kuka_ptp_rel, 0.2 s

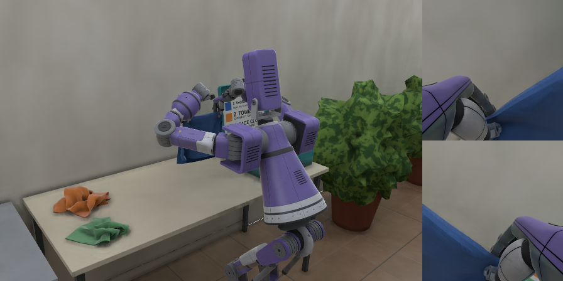R joints 124 39 -67 113 63 -98 66, 532 -99 372, 13 0 -99, 99 1 13, 5, tips 15 40 122, 20 60 125, 4 60 125, -12 56 122. L joints 118 38 -60 114 59 -102 63, 532 111 372, 14 0 -99, -99 -1 -14, 1, tips 17 -44 122, 21 -61 126, 4 -59 125, -12 -54 122. Torso joints 426. Base. Camera -970 1182 922, 73 -60 -33, -63 -78 3

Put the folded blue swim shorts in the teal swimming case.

R: PTP_REL {A1 -0.07, A2 0.18, A3 0.04, A4 0.01, A5 0.02, A6 0.11, A7 -0.11}
R: GRIP(0.0)
L: PTP_REL {A1 0.05, A2 -0.20, A3 -0.08, A4 -0.11, A5 -0.07, A6 -0.06, A7 0.04}
L: GRIP(0.0)
SET_base({forward -0.7, left -33.4, turn_left -0.09})
